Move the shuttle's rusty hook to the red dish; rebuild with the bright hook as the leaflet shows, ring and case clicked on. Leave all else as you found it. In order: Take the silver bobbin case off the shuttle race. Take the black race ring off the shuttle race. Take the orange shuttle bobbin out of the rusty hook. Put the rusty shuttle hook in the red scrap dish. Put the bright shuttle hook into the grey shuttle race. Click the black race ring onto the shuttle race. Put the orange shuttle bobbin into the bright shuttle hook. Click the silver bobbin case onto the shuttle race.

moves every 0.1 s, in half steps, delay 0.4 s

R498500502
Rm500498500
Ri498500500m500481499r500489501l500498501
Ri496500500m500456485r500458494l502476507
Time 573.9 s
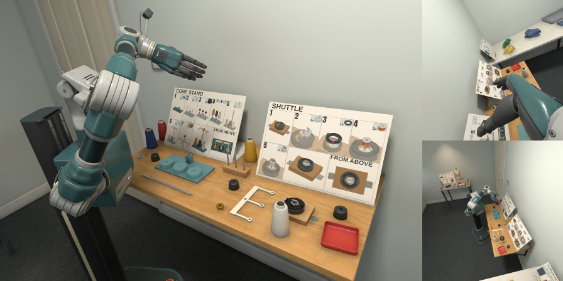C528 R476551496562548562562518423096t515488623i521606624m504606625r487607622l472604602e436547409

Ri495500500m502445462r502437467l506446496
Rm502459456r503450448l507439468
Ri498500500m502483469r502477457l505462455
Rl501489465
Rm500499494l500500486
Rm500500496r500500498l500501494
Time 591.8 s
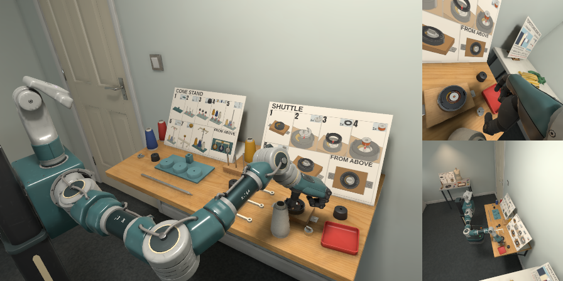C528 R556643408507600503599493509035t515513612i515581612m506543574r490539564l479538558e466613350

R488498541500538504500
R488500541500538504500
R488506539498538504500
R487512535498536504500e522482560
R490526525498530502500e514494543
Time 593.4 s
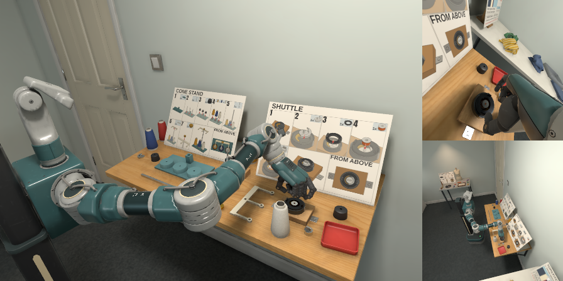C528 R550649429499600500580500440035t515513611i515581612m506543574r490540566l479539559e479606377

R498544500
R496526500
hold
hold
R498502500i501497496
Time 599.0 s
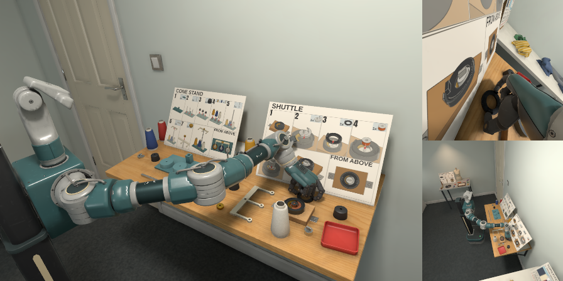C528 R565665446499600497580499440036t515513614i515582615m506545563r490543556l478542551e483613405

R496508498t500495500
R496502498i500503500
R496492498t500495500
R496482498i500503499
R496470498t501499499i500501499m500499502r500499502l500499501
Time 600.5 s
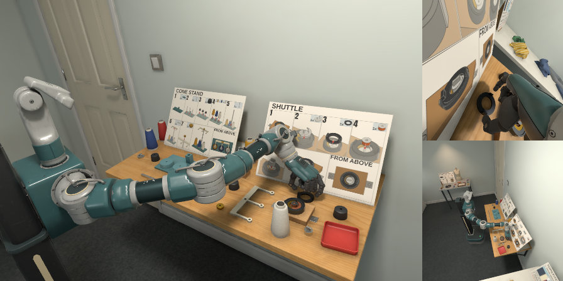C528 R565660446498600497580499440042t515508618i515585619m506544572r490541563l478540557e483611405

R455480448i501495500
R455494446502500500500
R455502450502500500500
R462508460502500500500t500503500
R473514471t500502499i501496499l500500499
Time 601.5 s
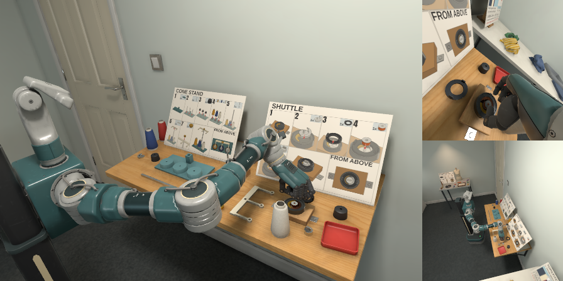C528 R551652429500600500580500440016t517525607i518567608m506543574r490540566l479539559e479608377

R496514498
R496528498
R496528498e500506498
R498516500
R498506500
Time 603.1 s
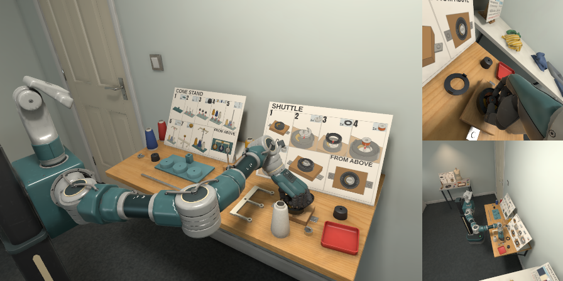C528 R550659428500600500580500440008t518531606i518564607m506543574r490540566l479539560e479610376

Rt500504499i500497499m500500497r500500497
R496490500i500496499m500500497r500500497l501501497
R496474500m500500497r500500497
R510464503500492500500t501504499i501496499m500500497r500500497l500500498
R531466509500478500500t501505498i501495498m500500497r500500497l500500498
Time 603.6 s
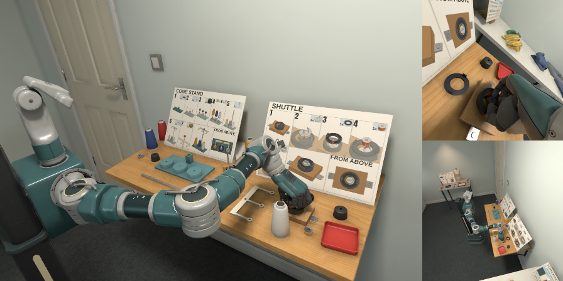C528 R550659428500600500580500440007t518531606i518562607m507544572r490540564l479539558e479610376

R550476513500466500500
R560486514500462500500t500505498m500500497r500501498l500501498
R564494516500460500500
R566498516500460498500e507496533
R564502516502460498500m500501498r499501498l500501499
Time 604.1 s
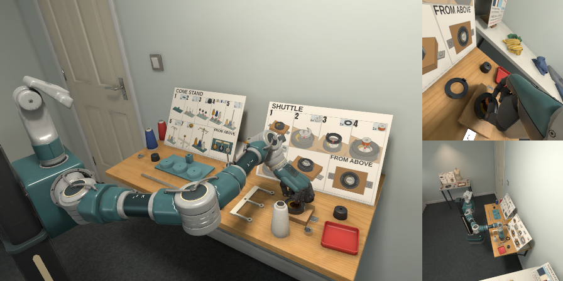C528 R553653428500600499584500446006t518531606i518561608m507544567r490540560l479540554e479608377

R564508516502460498500
R556524515500460500500
R545540512500460498500
R531550507500464498500r500502499l500500499
R514550503500472498500
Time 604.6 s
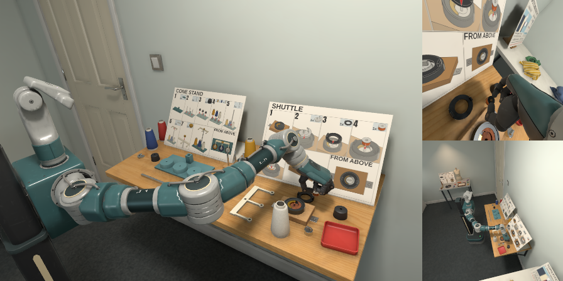C528 R570652433499600500598501479006t518532607i518561608m507544564r490541558l479541552e481608385

R502540502502482498500
R498526500
R496512500
R496508500
hold
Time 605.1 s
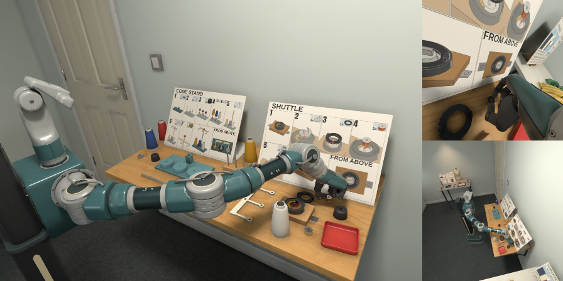C528 R581662435499600499599501511006t518532607i518561608m507545563r490543556l478542551e483614394

hold
R496506500498500502500t501504499i501496499
R496504500t500501500i500499500
Rt500499500i500501500
R494500501t500498500
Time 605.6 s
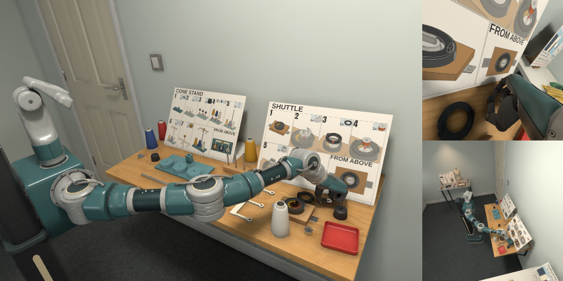C528 R582665435501600500599499514006t518532606i518561607m507545563r490543556l478541551e483616394

R494488499500502500500t500497500i500502500
R494470499500506500500t500497501i500503500
R490452497500516498500t499496500i499506500m500499503r500499502l500499501
R480442498500526498500m500499506r500496504l501498505
R467446493500534500500m500500507r500499505l501499504
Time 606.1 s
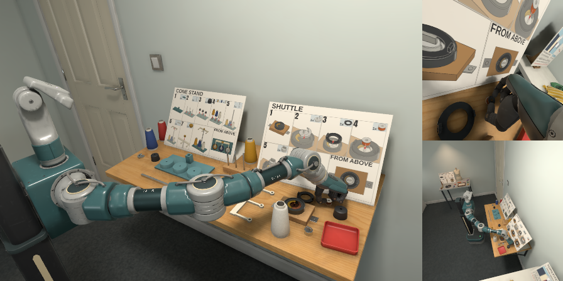C528 R582665435500600500599500515007t518531606i518562607m507545563r490543556l478541551e483616394

R453456491500538500500m500500506r500499503l501498504e493472471
R442470486500538500500m500500505r500501504l500499504
R436480484500536500500m500500504
R434492484500536500500r500501503l500501503
R432498485500538500500r500500502l501500502
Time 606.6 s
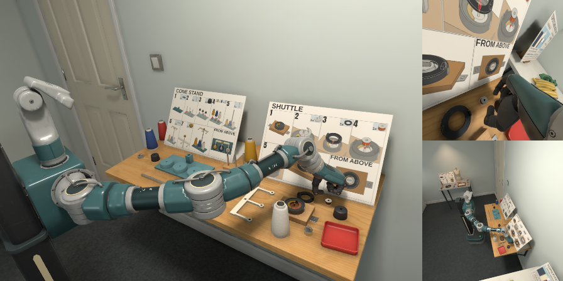C528 R578654435500600500600500497015t517526606i517568607m507544568r490541559l478540554e482611391

R432502485498538502500
R434504484498536502500r500499501
R443508488500532502500r500499501
R455514490500526500500
R473514495500516502500
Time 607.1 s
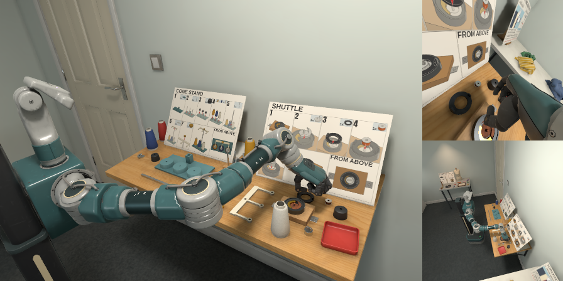C528 R565650431501600500595499468015t517526606i517568607m507544574r490542564l478539559e480607379

R488512497500508502500e500496502
hold
hold
hold
R496508502t500503500i500498500
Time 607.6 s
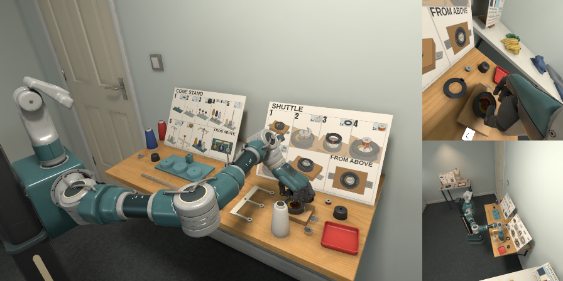C528 R551653427501600500581500442015t517526606i517568607m507544574r490540566l479539560e479608375

R496516502t501505500i501495500
R498516502
R498512500i500495500
R498508500i500497500
R496506500t500501500
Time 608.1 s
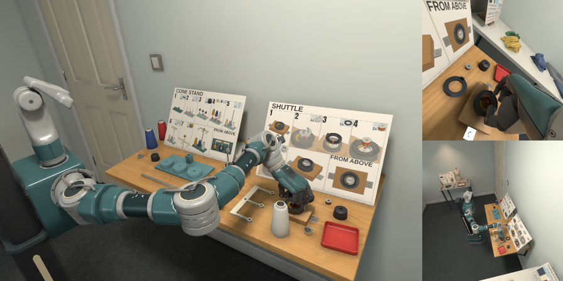C528 R550655428500600500580500441013t517527607i517567607m507544574r490540566l479539560e479608375

R496504500t500499500
R498504500t500501499i501497499m500500499r500500499l500501499
R498502500t500501500i500500501m500500501r500500501l500501500
Rt500502499i500499499m499500500r500500501
Rt500501500i500501500m500500501
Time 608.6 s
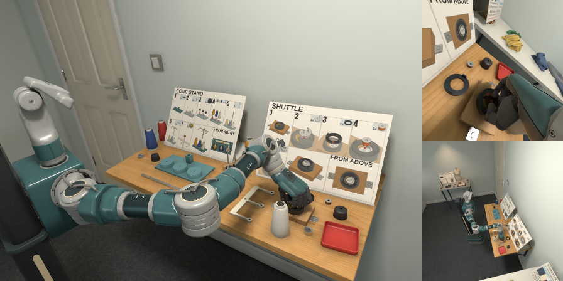C528 R550658428500600500580500441007t518531607i518561608m507544574r490540566l479539560e479609376

Ri500501500
Rt500502501i500498501
Rt500504501i500496501
Rt500504500
Rt500503500i501495500
Rt500502500i501495500
Rt500502500i501495500
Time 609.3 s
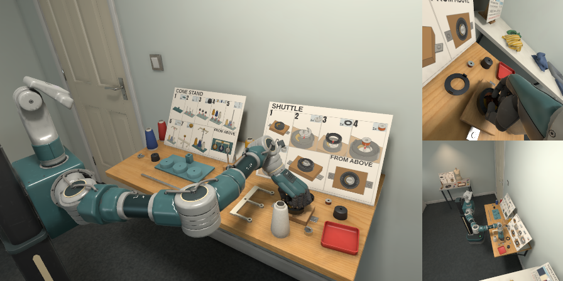C528 R550659428500600500580500441003t518534606i518560608m507544574r490540566l479540560e479609376

Rt500498499i500499499
Rt500500498i500498498m500500498r500500498l500500499
Rt500501498m500500497r500500497l500500497
Rt500503499i500497499m500500497
Rm500500497r500500497
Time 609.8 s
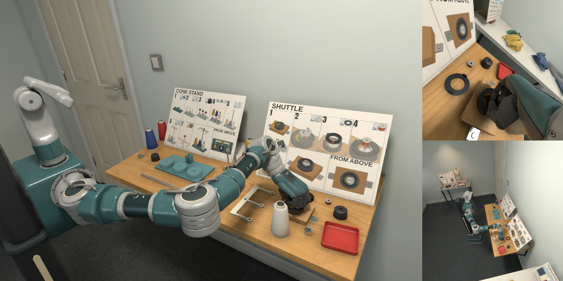C528 R550659428500600500580500441000t518537607i519553609m507544574r490540566l479540560e479609376

Rt500502500m500500497r500500497l500500498
Rm500500497
R498492500r500501498l500501498
R498484498m500500498
R500474496500494500500
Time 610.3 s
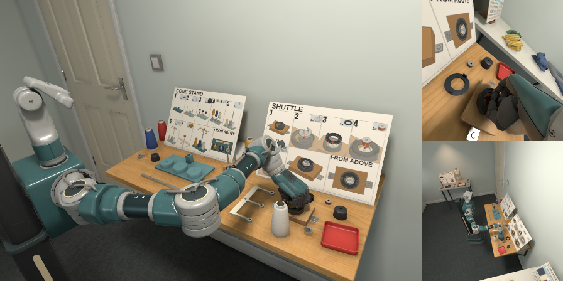C528 R550659428500600500580500441000t518537606i519553608m507544570r490540563l478540557e479609376

R505468489500488500500
R520472474500478500500m500500501
R534482460500468500500
R539492452500464500500
R541496450500462500500
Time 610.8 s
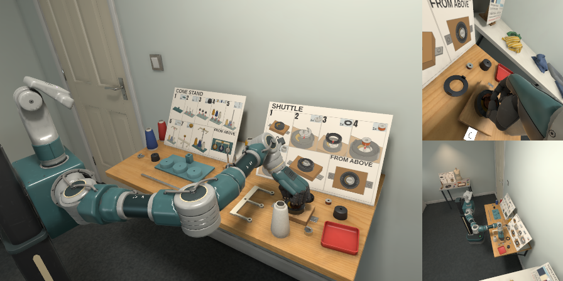C528 R551655427500600500582500443000t518537606i519552608m507544567r490541560l478541554e479608375

R541498450500462500500
R541498450500462498500
R541498450500462498500
R541498448500462500500
R541502450500462500500t500503499i500497499
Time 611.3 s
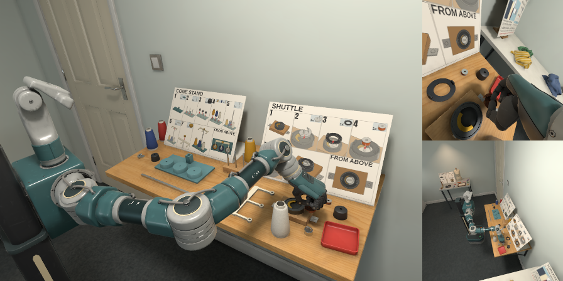C528 R561652416499600500595501470000t518537606i519552608m507544568r490541560l478541554e476609367

R539506452500462500500m499500499e503502508
R532514459500466500500e503502512
R523520470500472498500i501497498e510506515
R510518483500482498500
R501512494
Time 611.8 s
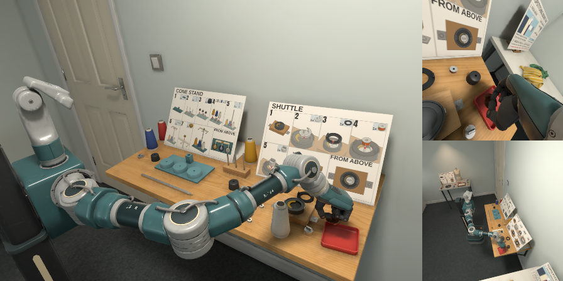C528 R573653403499600500600501504000t517537606i519552608m507544568r490541560l478541554e474611364

R496504498500498500500
hold
hold
hold
hold
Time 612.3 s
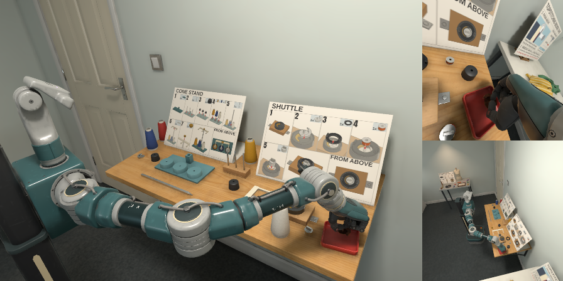C528 R578657397500600500598500521000t517537606i520552608m506544567r490541560l478541554e475612366

R496510498501500492500
R496522496500500484500
R496526496500500484500
R496522500501500488500
R496516500499500492500
R496510500
R496504500
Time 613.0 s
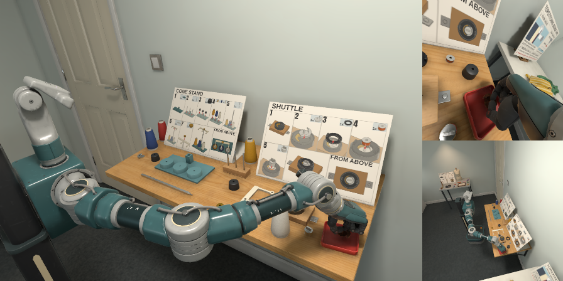C528 R578660397505600500598495521000t517537606i520552608m506544567r490541560l478541554e474614362

hold
R496502500
hold
Rt501502499i500498499m500500501
Rt500501500i500499500m500500501
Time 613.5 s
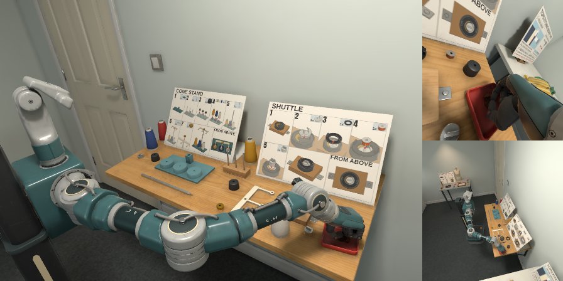C528 R578663397511599500597489521000t517537606i520552608m506544567r490541560l478541554e472615359

Rt500499500i500501500m500500499
R496502500t500498500m500500499
Rt500497500i500502500
Rt500497500i500503500
Rt500494501i499508500m500500501r500500501l500500501
Rt500497500m500500504r500500502l500499502
Rt500499500i499505500m500500505l501498503
Rm500500505r500500502l501499503
R496494500t500501500r500500502
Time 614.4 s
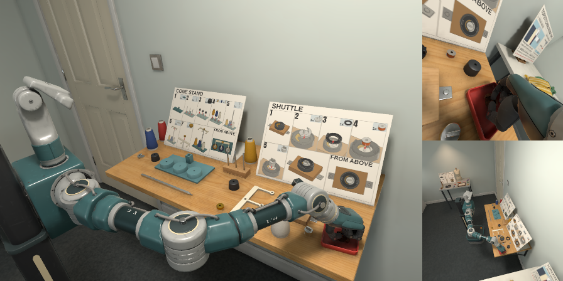C528 R578664397511599500597489521000t517535606i519554608m506544567r490541560l478541554e472615359

R496482500500498500500m500500502r500500502l500500502
R494464503500496498500r500500502
R491442507499488494500m500500501
R483426516497476490500r500499501
R467420533497468486500r500499501
